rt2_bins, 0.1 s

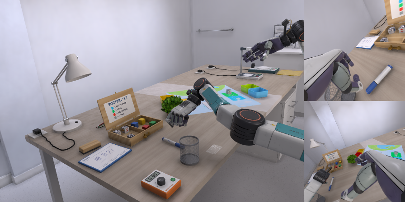R 575 -151 376, 38 71 -59, 87 -49 -4, 93, tips 15 -10 122, 21 103 119, 4 105 123, -13 105 119, -28 101 98. L 786 193 107, 12 18 -98, -36 -91 -21, 13, tips 17 -25 104, 17 -70 105, 6 -37 87, -9 -32 78, -18 -32 71. Camera 198 1000 585, 63 -71 -32, -76 -64 -8

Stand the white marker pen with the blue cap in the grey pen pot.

0 128 129 128 128 128 128 0 128 128 128 128 128 128 128 128 128 128 128 128 128 128 128 128 127 123 124 121 139 217 128 128 128 128 128 128 128 128 128 128 128 128 128 128 128
